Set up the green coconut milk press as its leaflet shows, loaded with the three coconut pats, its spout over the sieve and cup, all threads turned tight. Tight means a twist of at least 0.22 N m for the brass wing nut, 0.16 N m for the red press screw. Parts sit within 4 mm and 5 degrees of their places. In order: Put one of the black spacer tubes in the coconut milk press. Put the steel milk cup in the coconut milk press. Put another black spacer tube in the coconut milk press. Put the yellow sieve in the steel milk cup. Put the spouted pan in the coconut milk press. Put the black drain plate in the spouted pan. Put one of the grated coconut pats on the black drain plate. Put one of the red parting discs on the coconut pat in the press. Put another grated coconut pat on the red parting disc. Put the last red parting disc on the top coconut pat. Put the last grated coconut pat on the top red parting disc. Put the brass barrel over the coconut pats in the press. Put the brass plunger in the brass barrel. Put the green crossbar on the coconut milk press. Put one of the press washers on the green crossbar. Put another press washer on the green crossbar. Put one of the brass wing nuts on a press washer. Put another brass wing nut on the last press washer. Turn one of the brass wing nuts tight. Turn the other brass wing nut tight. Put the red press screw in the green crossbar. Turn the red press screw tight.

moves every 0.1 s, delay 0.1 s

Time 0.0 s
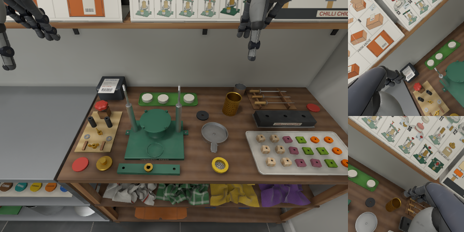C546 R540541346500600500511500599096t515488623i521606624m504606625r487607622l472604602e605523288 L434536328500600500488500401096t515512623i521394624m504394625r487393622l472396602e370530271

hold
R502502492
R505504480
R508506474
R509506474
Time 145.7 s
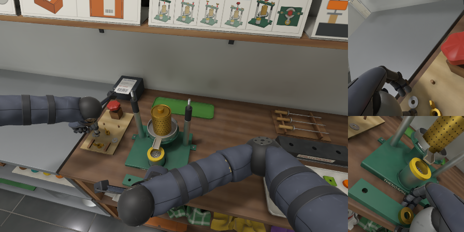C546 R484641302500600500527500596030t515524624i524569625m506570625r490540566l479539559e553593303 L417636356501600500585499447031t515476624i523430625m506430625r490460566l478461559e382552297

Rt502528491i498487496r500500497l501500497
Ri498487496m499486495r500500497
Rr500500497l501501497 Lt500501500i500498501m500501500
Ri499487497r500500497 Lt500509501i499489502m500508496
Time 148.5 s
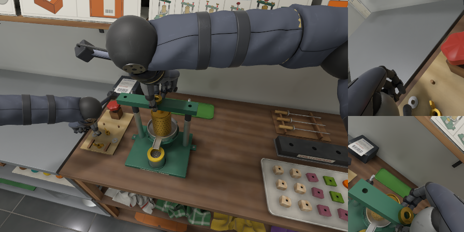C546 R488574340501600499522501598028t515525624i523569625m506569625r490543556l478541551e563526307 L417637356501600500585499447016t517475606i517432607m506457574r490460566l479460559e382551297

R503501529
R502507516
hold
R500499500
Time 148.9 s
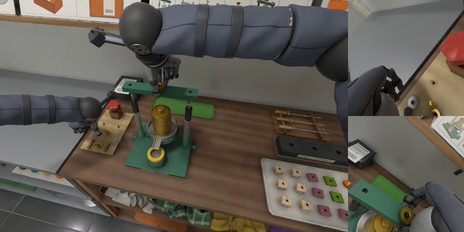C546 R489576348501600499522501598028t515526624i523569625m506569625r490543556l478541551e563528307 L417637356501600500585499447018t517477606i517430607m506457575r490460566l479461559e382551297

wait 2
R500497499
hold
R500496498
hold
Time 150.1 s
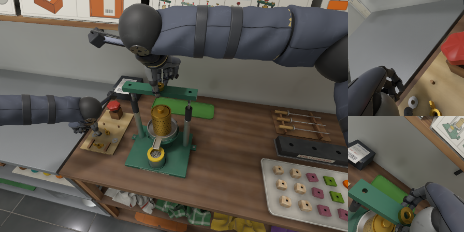C546 R489576348500600500522500598028t515526624i523569625m506569625r490543556l478541551e563528308 L417637356501600500585499447018t517477606i517430607m506457575r490460566l479461559e382551297

R501503499501500502500
R501503500
R500503500
R500502499
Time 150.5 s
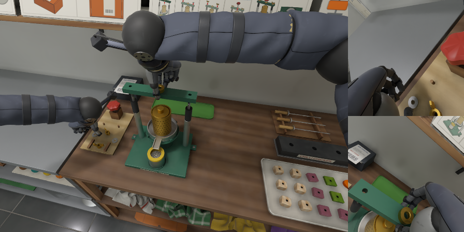C546 R489578348498600501522499598028t515526624i523569625m506569625r490543556l478541551e564529308 L417637356501600500585499447018t517477606i517430607m506457575r490460566l479461559e382551297

R500502498
R500501499
hold
hold
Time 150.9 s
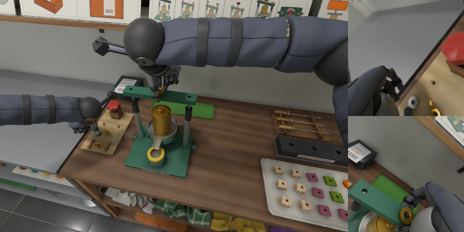C546 R488580348498600501522499598028t515526624i523569625m506569625r490543556l478541551e564530308 L417637356501600500585499447018t517477606i517430607m506457575r490460566l479461559e382551297

hold
R501505499
R501513499
R501515499
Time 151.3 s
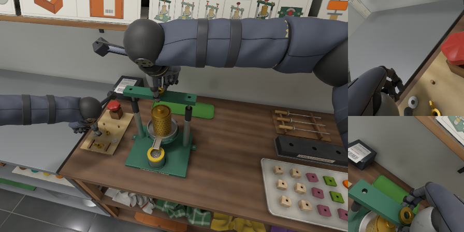C546 R489582348498600501522499598028t515526624i523569625m506569625r490543556l478541551e564532309 L417637356501600500585499447018t517477606i517430607m506457575r490460566l479461559e382551297

R500513499t501520494i499490497m500489496
R500506499501499500500t500507499i500497499m500496499
Rt500499500i500501500m500501500
R500499499500500500500t500498500i500502500m500502500
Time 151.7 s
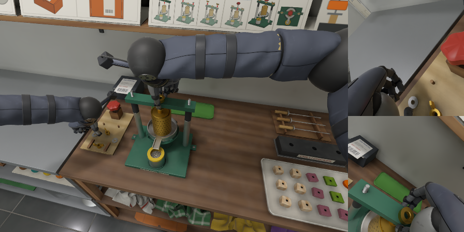C546 R489587348498600502521498598030t515524625i524569625m506569625r490543556l478541551e564533309 L417637356501600500585499447018t517477606i517430607m506457575r490460566l479461559e382551297

Rt500497500i500503500m500503500
Ri500503500m500503500
Ri500502500m500502500
Rt500499500i499500500r500498503l501498502
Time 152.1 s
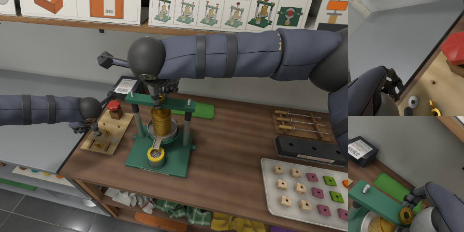C546 R489587348498600502521499598037t515521625i524573625m506573626r490543556l478541551e564533309 L417637356501600500585499447018t517477606i517430607m506457575r490460566l479461559e382551297

Ri500499500m500499500r500498506l500498505
Rr500499504l500499504
Rr500500503l500499503
Rr500500502l500500502
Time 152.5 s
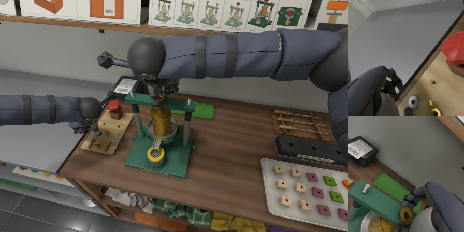C546 R489587348498600502521499598036t515521625i524572625m506572625r490541562l478539556e564533309 L417637356501600500585499447018t517477606i517430607m506457575r490460566l479461559e382551297

hold
Rr500500502l501500502
Rr500500502l501500502
Rr500500502
R501500500r500500502l500500502
Ri500501500
Rr500499501
R500500500
hold
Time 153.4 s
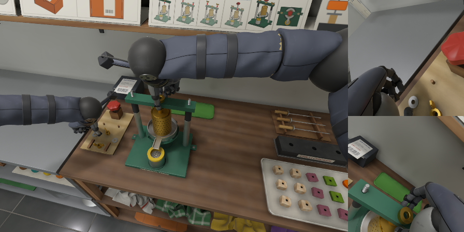C546 R489587348498600502521499598037t515521625i524573625m506572625r490540566l479539560e564533309 L417637356501600500585499447018t517477606i517430607m506457575r490460566l479461559e382551297

R500495500 L500504500
R500485500 L500511499500500501500
R506477499500498500500 L500516499
R516474498500495500500 L500516499
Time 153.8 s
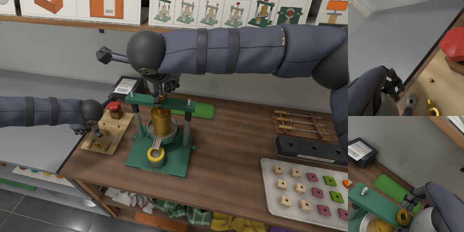C546 R490581348498600502520499598037t515521625i524573625m506572625r490540566l479539560e566531309 L417641356500600500585500447018t517477606i517430607m506457575r490460566l479461559e383553299

R528474496500493500500 L500511500
R539474495499492500500
R545476494499491500500
R546478493500489499500
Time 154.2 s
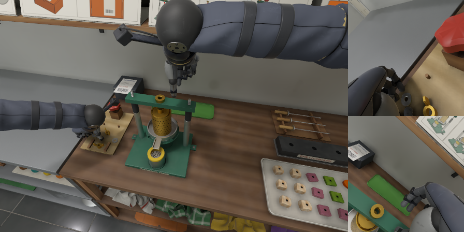C546 R505570346498600501509499600037t515521625i524573625m506572625r490540566l479539560e583527303 L417644356500600500585500447018t517477606i517430607m506457575r490460566l479461559e384555299

R546480493500487499500 L500500500
R547481494499487499500
R548482494499488499500
R548482493500491500500
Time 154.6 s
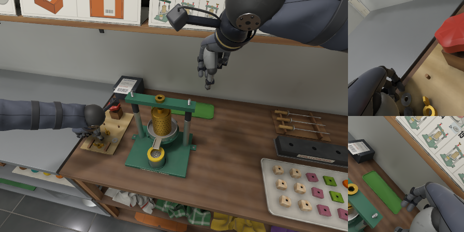C546 R525562344499600500490499599037t515521625i524573625m506572625r490540566l479539560e604528292 L417644356500600500585500447018t517477606i517430607m506457575r490460566l479461559e384555299

R547481492500494500500
R547481492500495500500
R546482492499496499500
R545483493499496499500
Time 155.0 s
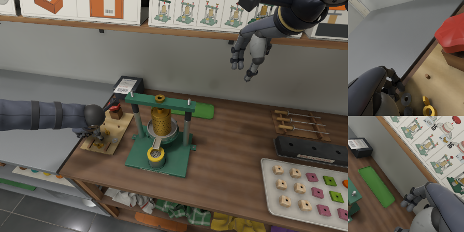C546 R546554340499600500482499598037t515521625i524573625m506572625r490540566l479539560e618531279 L417644356500600500585500447018t517477606i517430607m506457575r490460566l479461559e383555299

R538485494500497500500
R529490495500497500500
R518494497
hold
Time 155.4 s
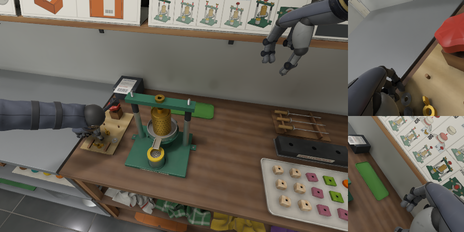C546 R559549338499600500477499597037t515521625i524573625m506572625r490540566l479539560e625534271 L416644356500600500585500447018t517477606i517430607m506457575r490460566l479461559e383555299

hold
R499500500
hold
L500500499
L500501499
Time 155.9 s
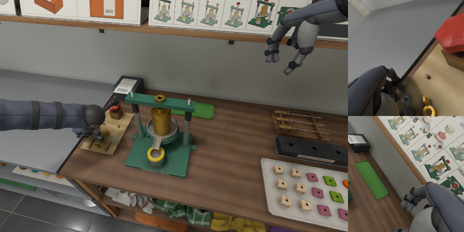C546 R559549338500600500477500597037t515521625i524573625m506572625r490540566l479539560e625534270 L417644356500600500585500447018t517477606i517430607m506457575r490460566l479461559e383555299

hold
hold
hold
L500500500t501496500i500504501
Lt501495500
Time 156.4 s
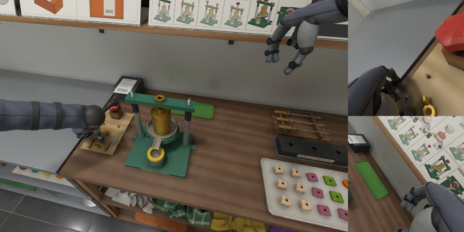C546 R559549338500600500477500597037t515521625i524573625m506572625r490540566l479539560e625534270 L416644356500600500585500447018t517476606i517430607m506457575r490460566l479461559e383555299

Li501505500
Li500505500
Lt500499500i501505500
Lt500498500i501505500
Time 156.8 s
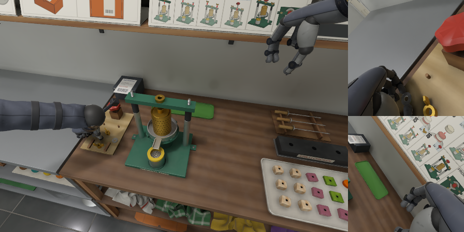C546 R559549338500600500477500597037t515521625i524573625m506572625r490540566l479539560e625534270 L416644356500600500585500447010t518471606i518436608m506457575r490460566l479461559e383555299

L500500500t500497500i501505500
Lt500499500i499500500
Lt500499499i500502499m500500499r500500499
Lt500497498i500504498m500500497r500500497l500500497
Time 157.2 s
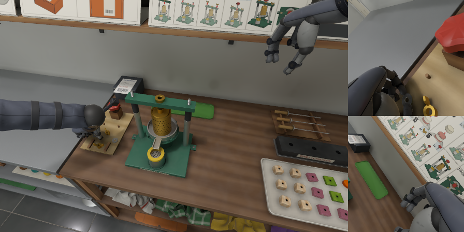C546 R559549338500600500477500597037t515521625i524573625m506572625r490540566l479539560e625534270 L416644356500600500585500447009t517471607i518438608m506457574r490460566l479461559e383555299

hold
Lt500496498i501505498m500500497r500500497
Lm500500497r500500497l500500498
Lm500500497l500500498
